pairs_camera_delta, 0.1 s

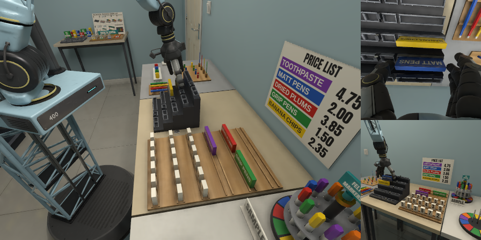R -9 -219 871, 24 74 62, -15 -61 78, 134, tips 0 -79 176, 30 91 178, 0 78 178, -30 91 178. Base. Camera 525, -3 -79 -61

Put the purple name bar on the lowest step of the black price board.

position x=+0 y=-3 z=-2 grip=+1 thumb thumb_x=+0 thumb_y=+0 thumb_z=+0 index index_x=+0 index_y=+0 index_z=+0 middle middle_x=+0 middle_y=+1 middle_z=+0 ring ring_x=+0 ring_y=+0 ring_z=+0 | base forward=+0 left=+0 turn_left=+0.0
